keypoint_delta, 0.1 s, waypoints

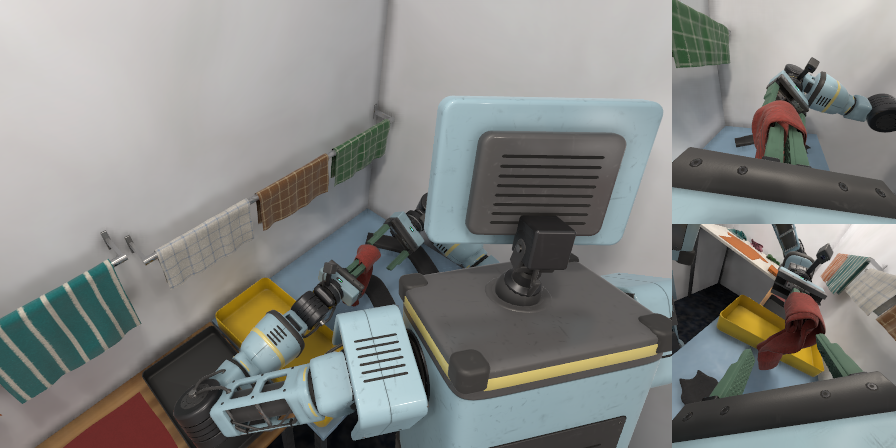R 147 869 776, -70 26 -66, -60 -71 36, 84. L 94 841 724, 66 1 75, 74 15 -65, 4. Base. Camera 1099, 2 70 72, 100 -2 0

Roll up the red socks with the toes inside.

R500509502488506513513478483 L501495500504500497497500503 B500500500
